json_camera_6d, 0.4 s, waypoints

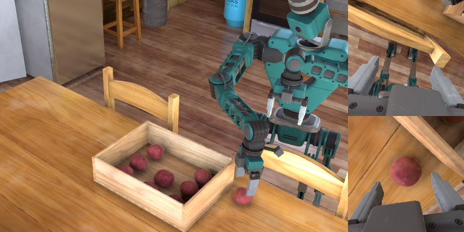R 235 219 1525, -8 84 53, -23 -53 81, 88. L 371 1 1548, -3 84 54, -91 -24 33, 94. Camera 1860, 3 -84 -54
{"right": {"position": [0.235, 0.219, 1.525], "rotation": [-0.971, 0.058, -0.233, -0.227, -0.534, 0.815], "gripper": 0.088}, "left": {"position": [0.371, 0.001, 1.548], "rotation": [-0.412, 0.479, -0.775, -0.911, -0.243, 0.334], "gripper": 0.094}}

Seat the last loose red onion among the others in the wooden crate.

{"right": {"position": [0.232, 0.275, 1.559], "rotation": [-0.971, 0.058, -0.233, -0.227, -0.532, 0.816], "gripper": 0.081}, "left": {"position": [0.371, 0.001, 1.548], "rotation": [-0.413, 0.479, -0.775, -0.910, -0.243, 0.335], "gripper": 0.094}}
